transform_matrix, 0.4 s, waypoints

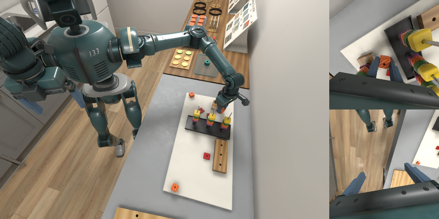R 417 -2 1292, 0 0 -100, 0 100 0, 110. L 306 631 957, 1 1 -100, 39 -92 0, 28. Base. Camera 742 250 1659, -57 9 -81, 18 98 -1
right matrix: -1.000 0.000 -0.001 0.417 0.000 1.000 -0.001 -0.002 0.001 -0.001 -1.000 1.292; gripper: 0.110
left matrix: 0.921 0.389 0.009 0.306 0.389 -0.921 0.005 0.631 0.010 -0.001 -1.000 0.957; gripper: 0.028
base: 0.000 0.000 0.000

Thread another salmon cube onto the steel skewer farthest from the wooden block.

right matrix: -1.000 0.000 0.000 0.417 0.000 1.000 0.000 -0.002 0.000 0.000 -1.000 1.292
left matrix: 0.855 0.518 0.001 0.309 0.518 -0.855 -0.001 0.582 0.000 0.001 -1.000 1.035; gripper: 0.024
